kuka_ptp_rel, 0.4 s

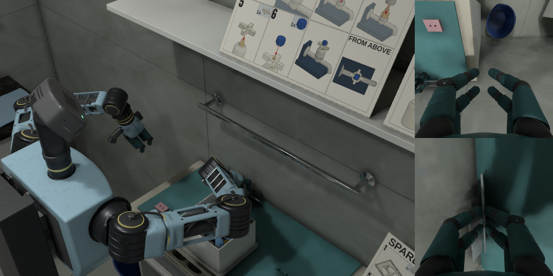R joints 77 22 -100 82 -139 60 79, 623 -70 37, 61 0 -79, -79 1 -61, 0, tips 18 -7 131, 19 7 131, -19 8 131, -19 -6 131. L joints 65 67 -59 129 70 -91 -33, 447 237 180, 34 0 -94, 1 100 0, 14, tips 19 15 131, 19 -15 131, -19 -15 131, -19 15 131. Torso joints 682. Camera -334 -983 1264, 53 60 -60, 72 -69 -5

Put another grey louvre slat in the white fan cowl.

R: PTP_REL {A1 0.58, A2 0.59, A3 0.26, A4 1.34, A5 0.33, A6 0.85, A7 0.04}
R: SET_thumb({thumb_x 0.0, thumb_y 5.0, thumb_z -3.1})
R: SET_index({index_x 0.0, index_y -6.1, index_z -4.7})
R: SET_middle({middle_x 0.0, middle_y -6.5, middle_z -5.5})
R: SET_ring({ring_x 0.0, ring_y 6.0, ring_z -4.6})
L: GRIP(14.0)
